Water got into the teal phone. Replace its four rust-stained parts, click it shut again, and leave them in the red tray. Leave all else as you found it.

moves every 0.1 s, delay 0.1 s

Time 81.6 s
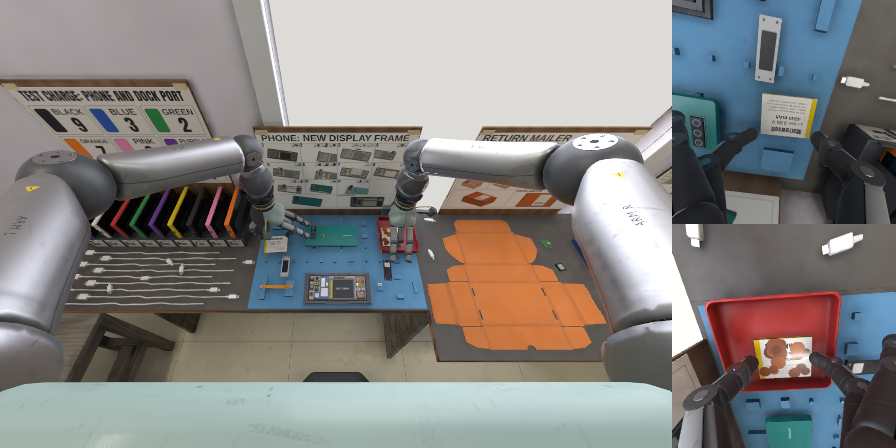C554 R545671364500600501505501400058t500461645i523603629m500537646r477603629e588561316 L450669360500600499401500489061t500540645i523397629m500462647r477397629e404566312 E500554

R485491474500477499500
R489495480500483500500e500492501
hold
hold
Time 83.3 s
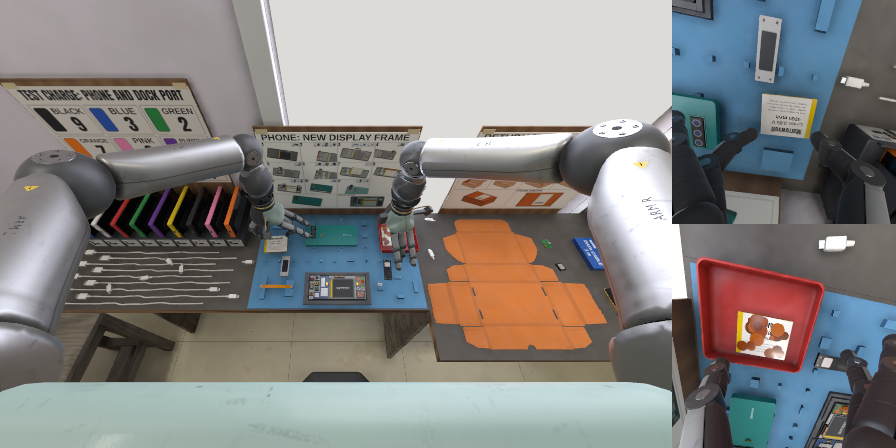C554 R541669357500600500527500404126t500425645i523603629m500573647r477603629e589557316 L450668360500600499401500489061t500540645i523397629m500462647r477397629e404566312 E500554

R498492496500497500500t500508500m500492500
R498492494500496500500t500510499m500490499
R497493492500495500500t500510499m500489499
R494495488500490500500t500508499m500489499
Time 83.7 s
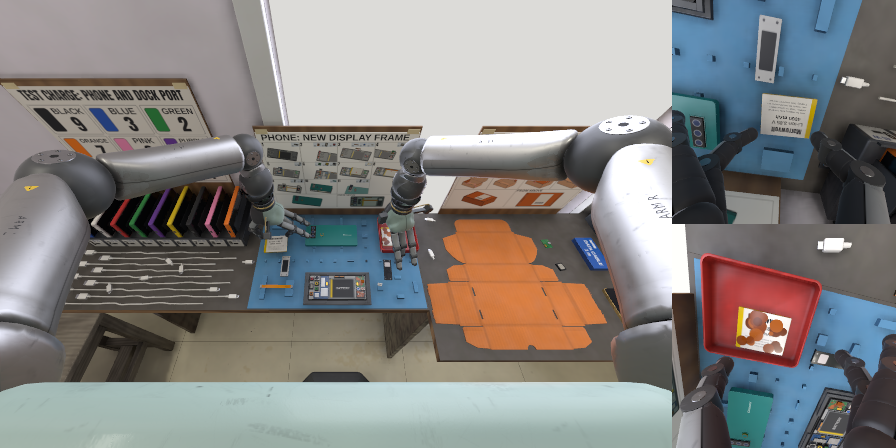C554 R540666356500600500532500405111t500434646i523603629m500563647r477603629e590555316 L450668360500600499401500489061t500540645i523397629m500462647r477397629e404566312 E500554

R491498484500486500500t500507500m500489500
R489499482500485500500t500506500m500489500
R489500481500484500500t500507500m500489501
R489500481500484500500t500507500m500488496
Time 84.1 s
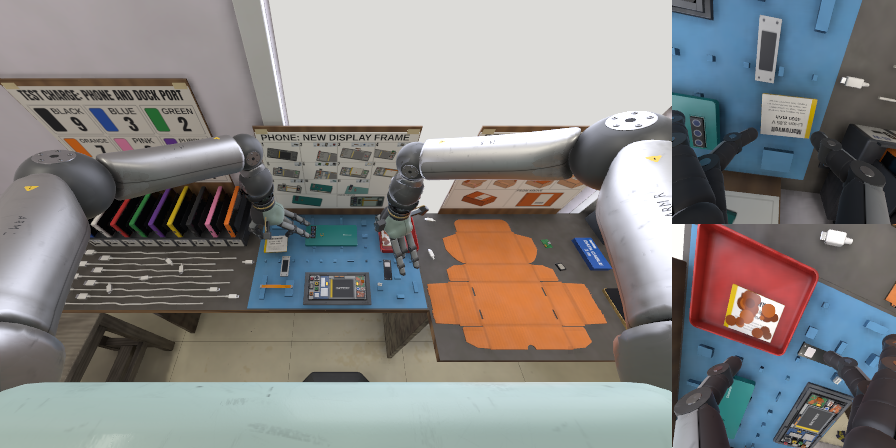C554 R536665349499600500550501413090t500442645i523603629m500550646r477603629e590553316 L450668360500600499401500489061t500540645i523397629m500462647r477397629e404566312 E500554

R489501481500484500500t500508500m500488491
R489501481500484500500t500508500m500488487
R490501480500483500500t500509498m500490488
R490500480500483500500t500509495m500490492
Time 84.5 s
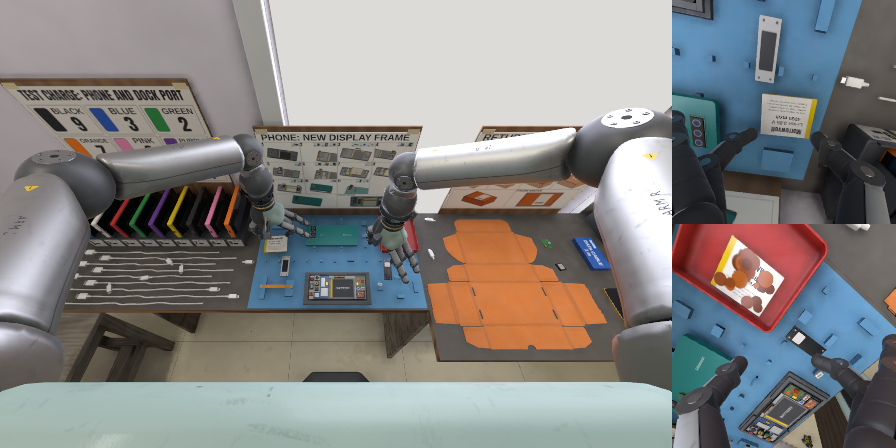C554 R531666341499600500570501428067t500450645i523603629m500534636r477603629e589553317 L450668360500600499401500489061t500540645i523397629m500462647r477397629e404566312 E500554

R489500480500484500500t500509491m500490496
R489501481500484500500t500509489m500491499e490497504
R489501481500484500500t500510487
R490501481500484500500t500510491m500496500
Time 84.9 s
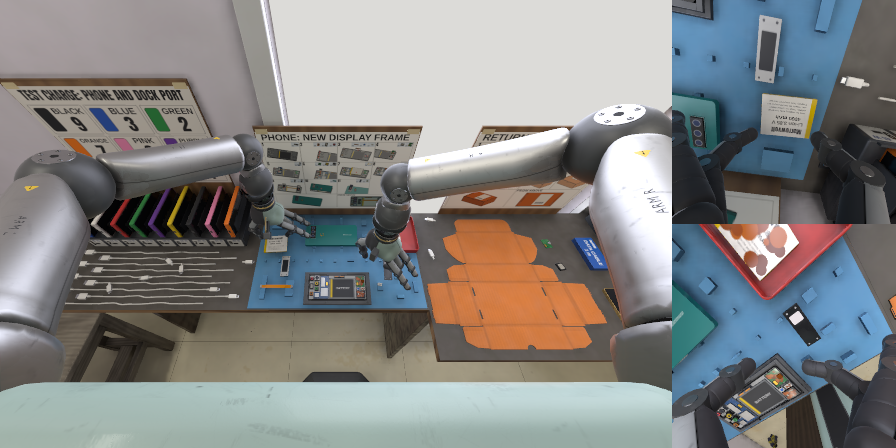C554 R526666333500600500586501449044t500462636i523603629m500524631r477603629e585551318 L450668360500600499401500489061t500540645i523397629m500462647r477397629e404566312 E500554

R489500481500484500500t500509495
R490501481500484500500t500507499
R490501482500484500500t500506500
R490501481500485500500t500507501
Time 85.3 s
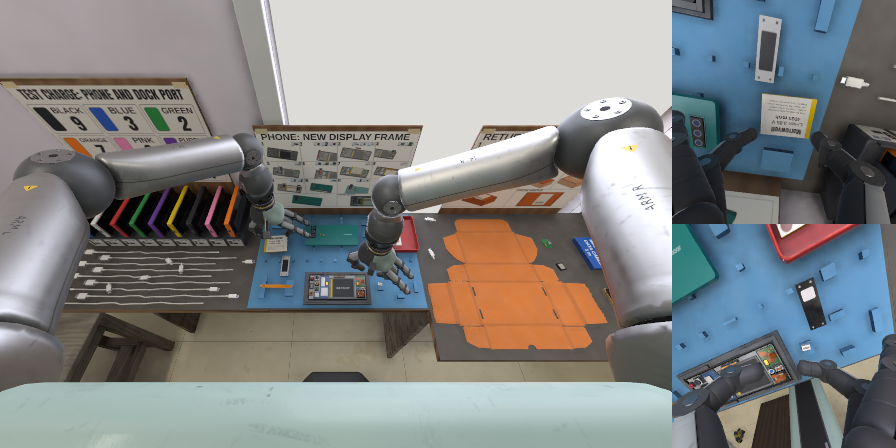C554 R522667325499600500596501471031t500472629i523603629m500521631r477603629e582551319 L450668360500600499401500489061t500540645i523397629m500462647r477397629e404566312 E500554

R491500482500485500500t500504499i500499501m500496498r500499501
R492500485500487500500t500501500i500500501m500499500r500499500
R494500488500490500500r500499500
R495500490500492500500t500502499i500498502m500496499r500499501
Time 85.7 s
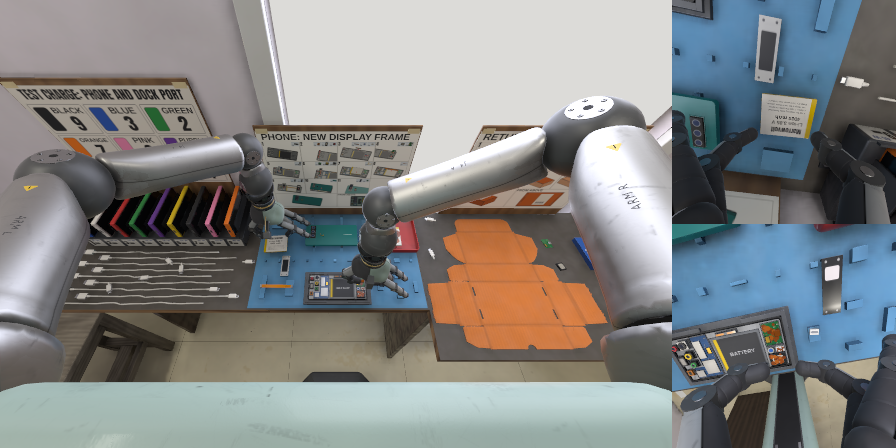C554 R518667318499600500600501492025t500476629i523603629m500519630r477602630e578551320 L450668360500600499401500489061t500540645i523397629m500462647r477397629e404566312 E500554

R495501491500493501500t500502500i500499500m500501500r500501499
R497502494i500501499r500501500
R500503497500499500500i500502498
R501504499i500504496
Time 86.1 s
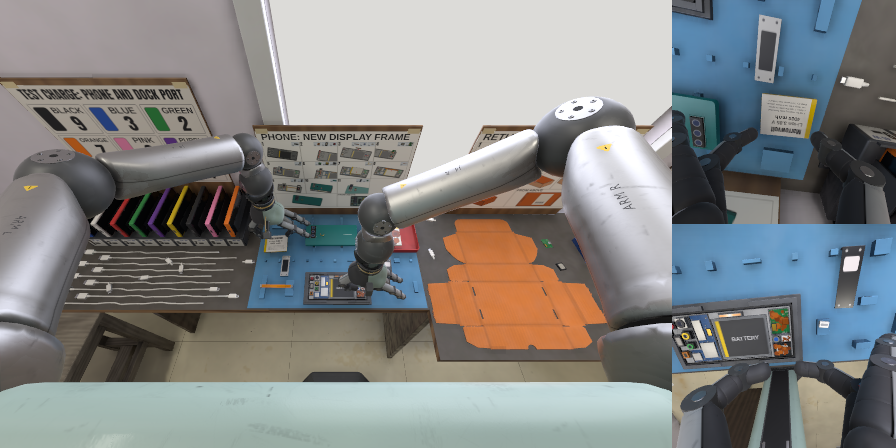C554 R516668315499600500600501500024t500478629i523600632m500519630r477603629e577552320 L450668360500600499401500489061t500540645i523397629m500462647r477397629e404566312 E500554

R500504500i500503497
R500504499i500503497
R501504499i500502498
R501504499
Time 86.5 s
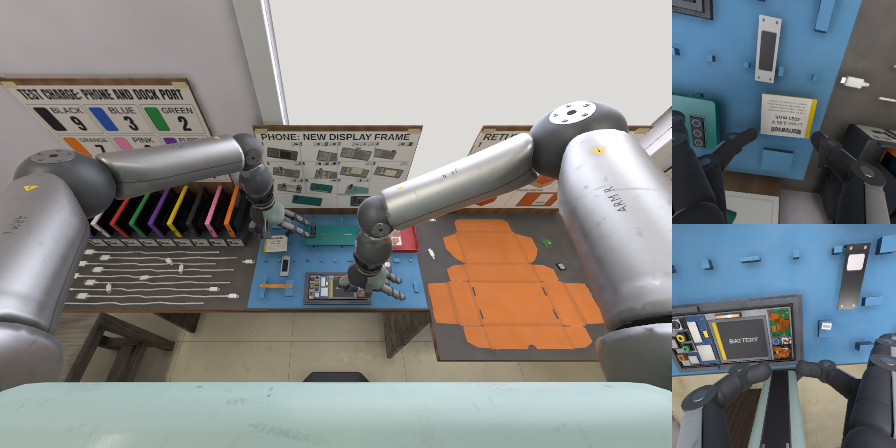C554 R516670315499600500600501500025t500478629i523600631m500520630r477603629e576553320 L450668360500600499401500489061t500540645i523397629m500462647r477397629e404566312 E500554

R500503499
R500504499
R501504499
R501502499
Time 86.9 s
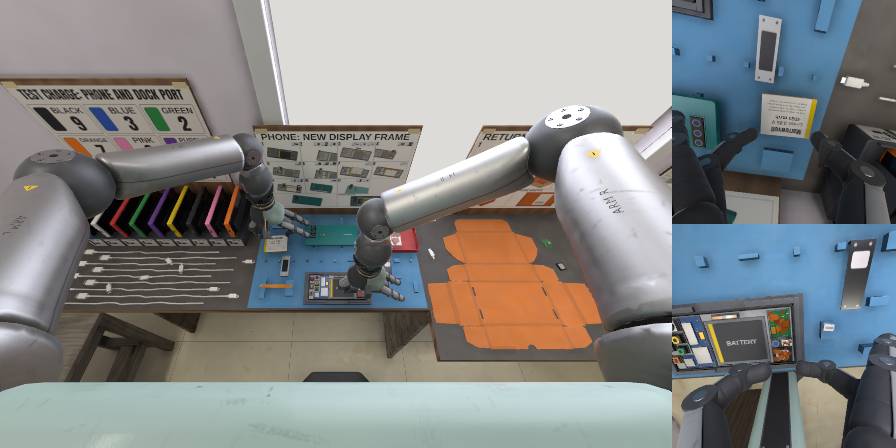C554 R516672315499600500600501500025t500478629i523599632m500520630r477603629e576555320 L450668360500600499401500489061t500540645i523397629m500462647r477397629e404566312 E500554

hold
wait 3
R500504499
R500508499
R499508499
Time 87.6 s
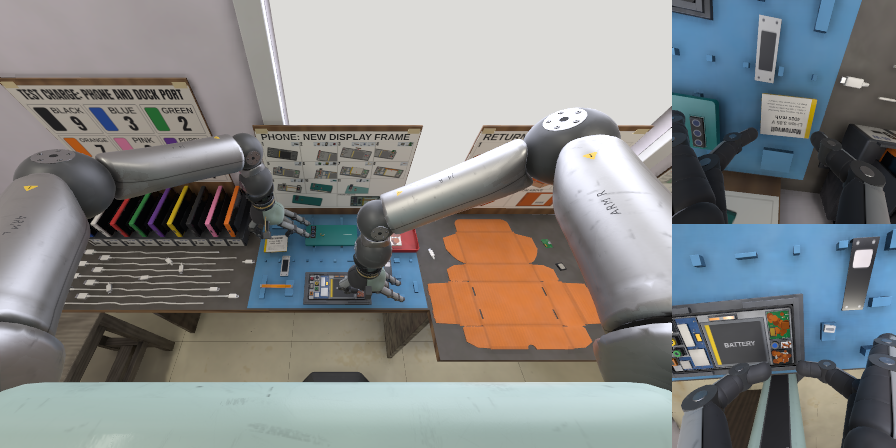C554 R516674315499600500600501500025t500478629i523599632m500520630r477603629e576556320 L450668360500600499401500489061t500540645i523397629m500462647r477397629e404566312 E500554

R499507499
R500506499
R500504499
hold
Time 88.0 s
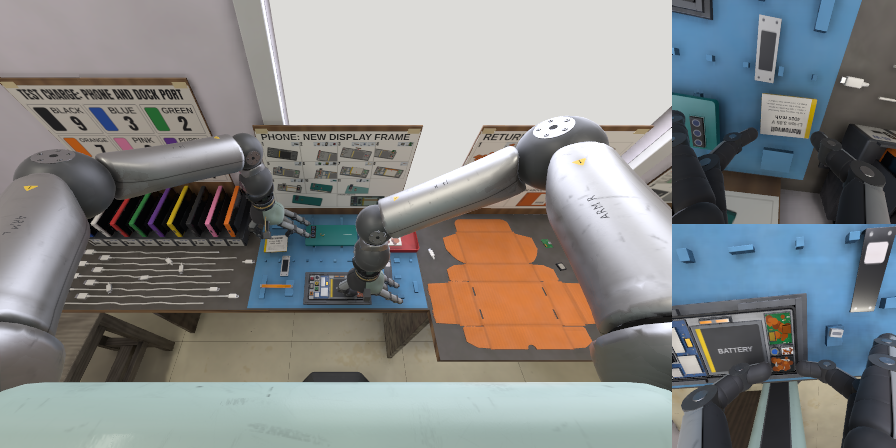C554 R516677316499600500600501500025t500478629i523599632m500520630r477603629e575558320 L450668360500600499401500489061t500540645i523397629m500462647r477397629e404566312 E500554

hold
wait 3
R501500500
hold
R501499499
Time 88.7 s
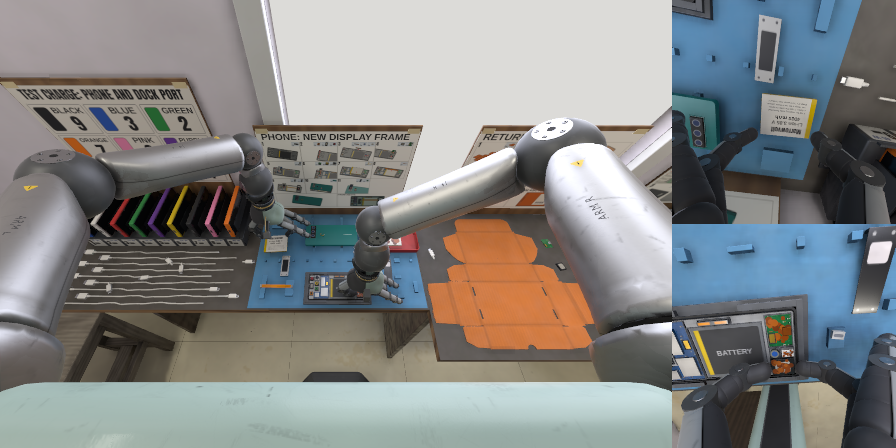C554 R516677316499600500600501500025t500478629i523599632m500520630r477603629e575559320 L450668360500600499401500489061t500540645i523397629m500462647r477397629e404566312 E500554

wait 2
Rt500502500m500499500
Rt500505500m500495500
hold
Rt500504500m500495500
Rt500499500m500495500
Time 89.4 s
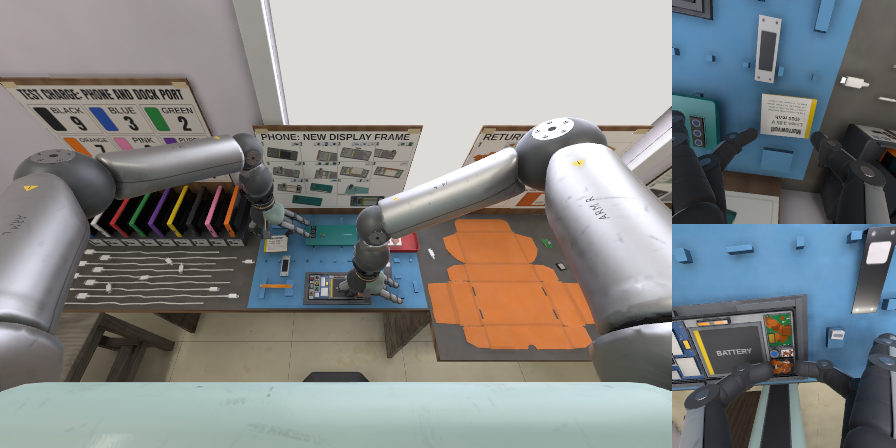C554 R516677316499600500600501500018t500481629i523599632m500516630r477603629e575558320 L450668360500600499401500489061t500540645i523397629m500462647r477397629e404566312 E500554

Rt500500499m500498499
Rt500502498i500501499m500496498r500498502
Rt500504497i500497503m500495497r500494505
Rt500504498i500494505r500492506
